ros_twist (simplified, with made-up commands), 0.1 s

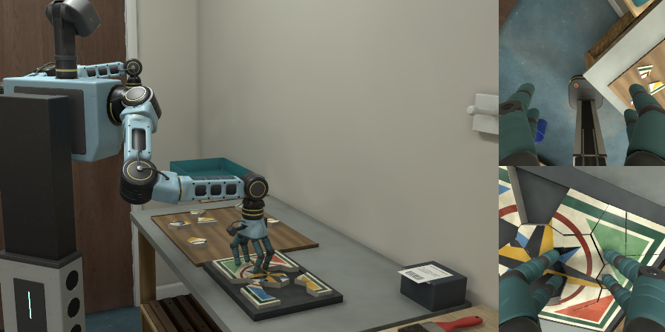R 48 -588 44, 0 0 -100, 42 91 0, 53, tips 19 -35 131, 19 35 131, -19 35 131, -19 -34 131. L 511 54 326, 0 0 -100, 0 -100 0, 112, tips 19 66 131, 19 -66 131, -19 -66 131, -19 66 131. Base. Camera -1296 -1051 636, 92 33 -22, 34 -94 2

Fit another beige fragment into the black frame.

right_twist: {linear: {x: 0.003, y: 0.001, z: 0.006}, angular: {x: 0.00, y: 0.00, z: 0.00}}
right_gripper: {position: 0.057}
right_thumb: {thumb_x: 0.000, thumb_y: 0.000, thumb_z: 0.000}
right_index: {index_x: 0.000, index_y: 0.000, index_z: 0.000}
right_middle: {middle_x: 0.000, middle_y: 0.000, middle_z: 0.000}
right_ring: {ring_x: 0.000, ring_y: 0.000, ring_z: 0.000}
left_twist: {linear: {x: 0.000, y: 0.000, z: 0.000}, angular: {x: 0.00, y: 0.00, z: 0.00}}
left_gripper: {position: 0.112}
left_thumb: {thumb_x: 0.000, thumb_y: 0.000, thumb_z: 0.000}
left_index: {index_x: 0.000, index_y: 0.000, index_z: 0.000}
left_middle: {middle_x: 0.000, middle_y: 0.000, middle_z: 0.000}
left_ring: {ring_x: 0.000, ring_y: 0.000, ring_z: 0.000}
cmd_vel: {linear: {x: 0.000, y: 0.000}, angular: {z: 0.00}}
